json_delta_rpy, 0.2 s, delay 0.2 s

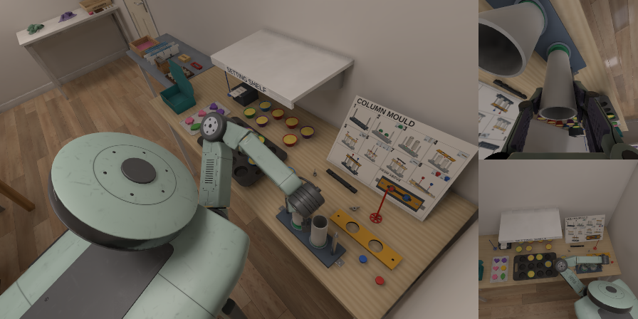R 498 -149 962, 42 28 -87, -56 83 0, 50. Base. Camera 51 -365 1764, 49 48 -73, 54 -82 -18

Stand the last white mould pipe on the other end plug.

{"arm": {"position": {"x": -0.7, "y": -0.1, "z": -5.4}, "grip": 0.34}}
